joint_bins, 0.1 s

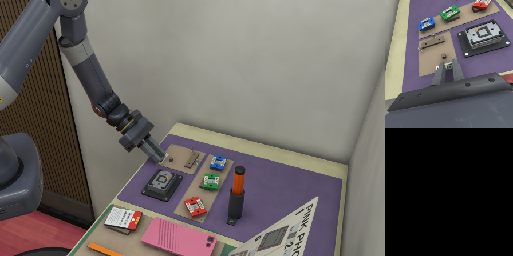R joints -18 55 108 -101 44 -22, 511 -15 15, 53 -55 -64, -72 -70 0, 19. Torso joints 524. Base. Camera 267 -829 714, 33 75 -57, 92 -39 1

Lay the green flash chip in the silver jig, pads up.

127 128 129 129 128 129 44 128 128 128 128
